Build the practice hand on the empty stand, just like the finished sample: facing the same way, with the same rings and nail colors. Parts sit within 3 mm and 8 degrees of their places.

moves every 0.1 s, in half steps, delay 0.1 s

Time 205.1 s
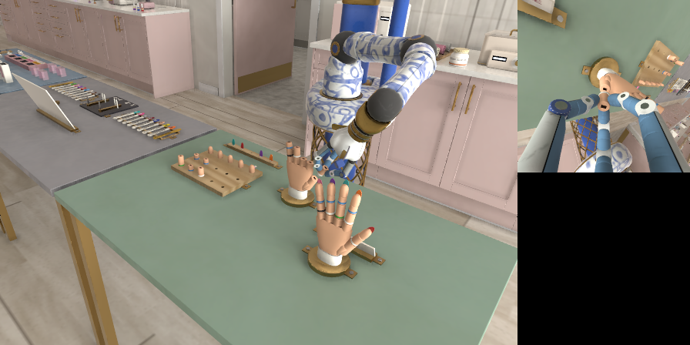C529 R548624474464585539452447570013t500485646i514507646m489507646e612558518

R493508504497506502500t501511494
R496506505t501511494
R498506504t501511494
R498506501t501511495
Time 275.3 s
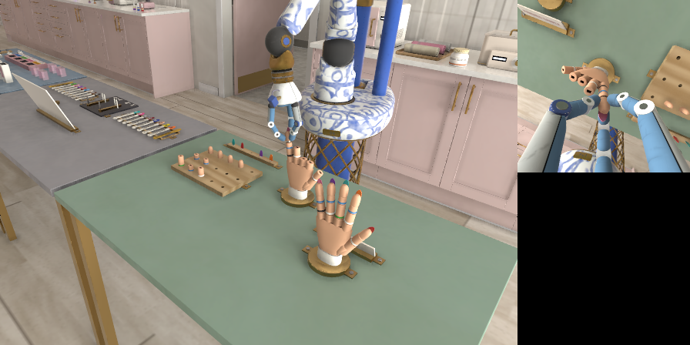C529 R524610495514598484439521577012t500486646i513507646m489507646e560496545

R502506499
R502504499
hold
hold
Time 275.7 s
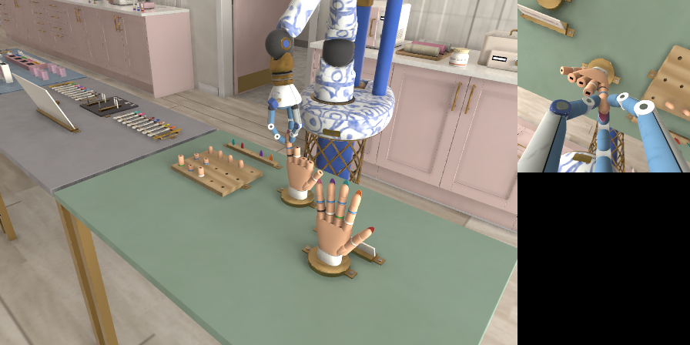C529 R524611494513598484439521577012t500487646i512508646m488507646e560496545

hold
hold
hold
Rt501511494i483490489m515491490
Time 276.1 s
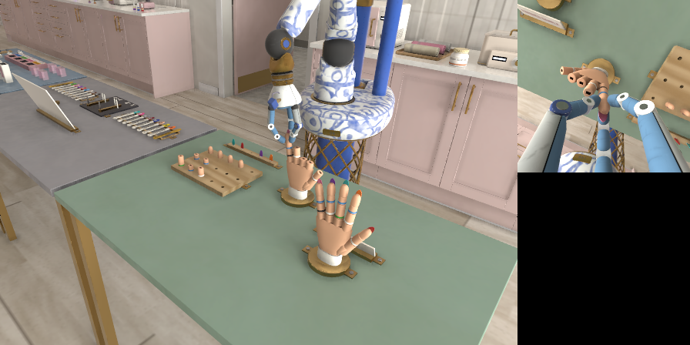C529 R524611494514598484439521577012t500487646i512508646m488507646e560496545

Rt500505498i492496496m507496497
Rt500499500i500501500m499500500
Rt500499500i501501500m499501500
Rt500498500i501501500m499501500
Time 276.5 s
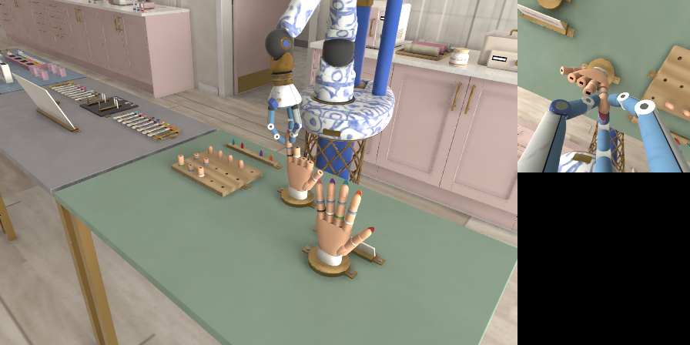C529 R524611494514598484439521577015t500485646i514509647m487508647e560496545

Rt500498500i501501500m499501500
Rt500497500i503501500m497501500
hold
Rm497501500
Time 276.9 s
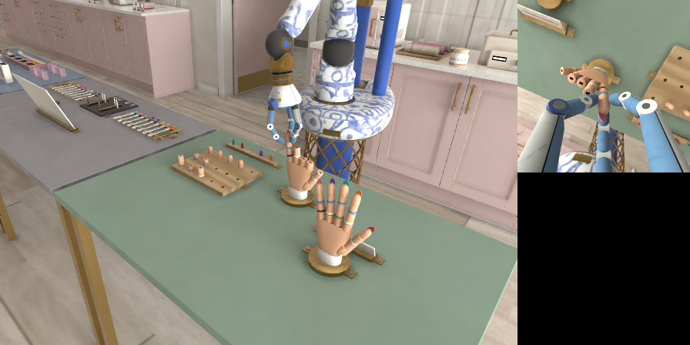C529 R524611494513598484439521577021t500482646i517510647m484509647e560496545

Rt500499500i501501500m498501500
Rt500498500
R499494503m499501500
R498486504
R496472505
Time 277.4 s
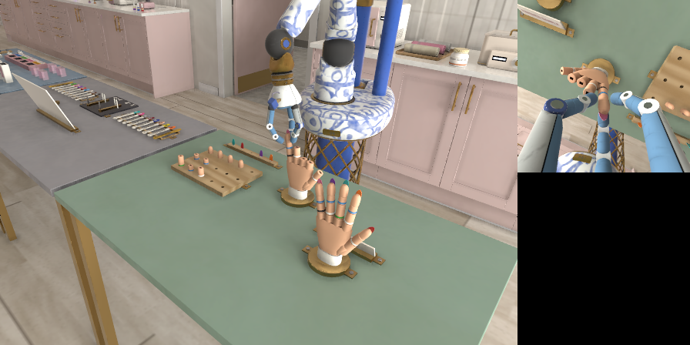C529 R524609495514598484439521577024t500480646i517510647m482510647e560495546

R493462504
R490468506500498500500
R482482509i501500500
R465498513503498501500
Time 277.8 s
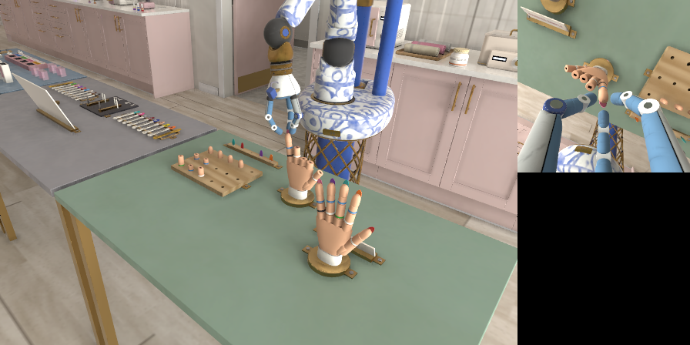C529 R521603496513598484438521576025t500480646i517510647m482510647e560494550

R449510516504498502500
R434520523505496504500
R421526529504494507500
R415532530504494507500
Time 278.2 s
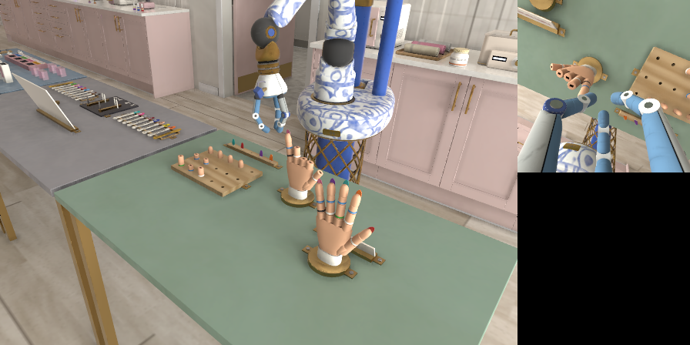C529 R510606500512598487436517575025t500480646i518510647m482510647e554497544

R412534530506494506500
R412536530506494506500e451538465
R412538530504494507500e450540470
R412538530504496507500e447540477
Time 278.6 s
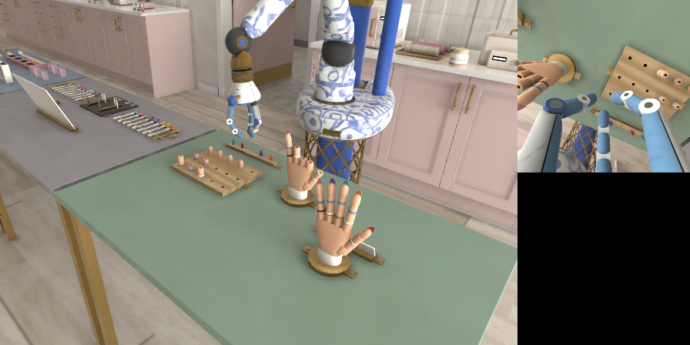C529 R488615507508599492432511572025t500480646i518510647m482510647e543505537

R413538531504496507500e443542482
R415538530504494507500e444544486
R414538529504494507500e443548489
R416540528504494507500
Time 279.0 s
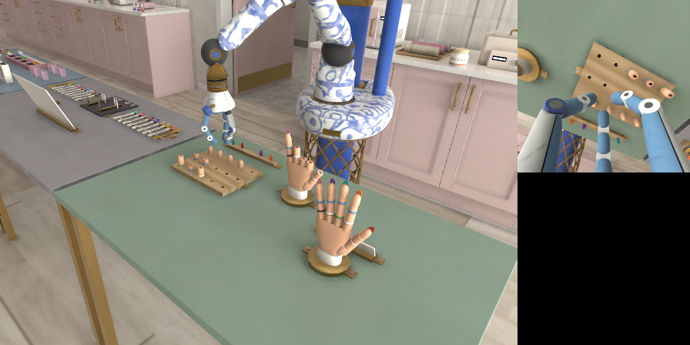C529 R468623514504600496429506570025t500480646i518510647m482510647e530516534

R420540527503494505500
R434536523503496505500
R448532519502496506500
R467526511500498504500
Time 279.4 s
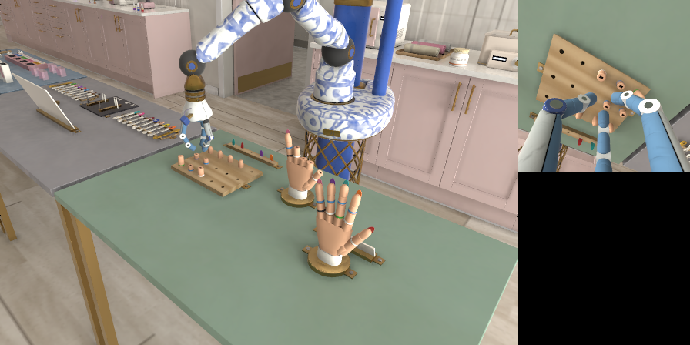C529 R453631519501600499426502567025t500480646i518510647m482510647e519526533

R483518506
R492510503501500502500
hold
hold
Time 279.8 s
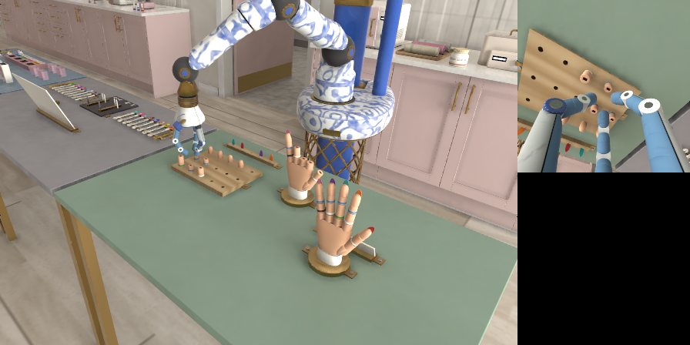C529 R451634520501600499426501567025t500480646i518510647m482510647e517529533

hold
B497501500
B487504500
B473507500
